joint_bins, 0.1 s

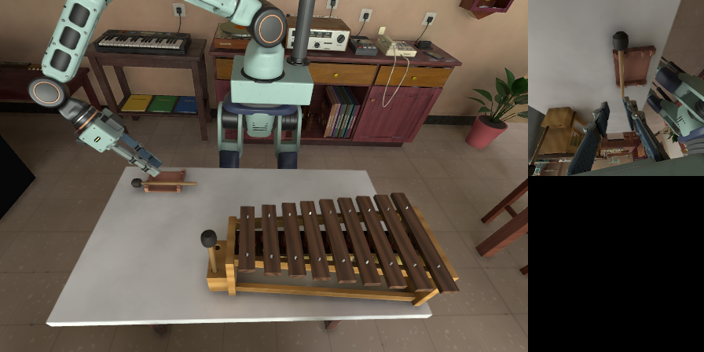R joints 74 61 24 81 0 73 24, 332 -321 861, 1 62 -78, -98 -13 -12, 32. Torso joints 390. Base. Camera 882 -42 1376, -71 6 -71, 3 100 5

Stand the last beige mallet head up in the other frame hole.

128 135 124 120 130 133 133 59 128 128 128 128
